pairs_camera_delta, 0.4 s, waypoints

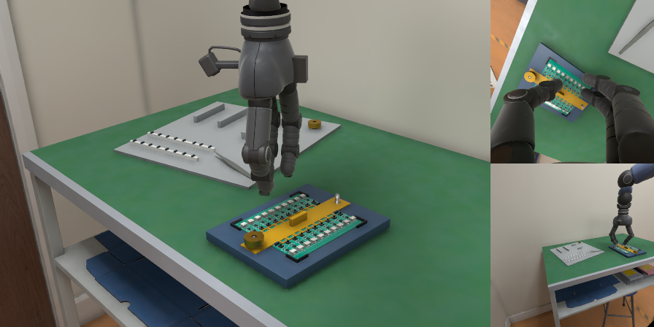R 34 8 780, 5 91 41, 30 -40 86, 34, tips 0 -29 177, 15 27 178, -15 28 178. Camera 1189, -5 -91 -41

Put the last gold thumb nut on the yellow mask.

position x=+31 y=-43 z=+90 rotation rx=-1.3 ry=-23.6 rz=-11.1 thumb thumb_x=+0 thumb_y=+0 thumb_z=+0 index index_x=+0 index_y=+0 index_z=+0 middle middle_x=+0 middle_y=+0 middle_z=+0
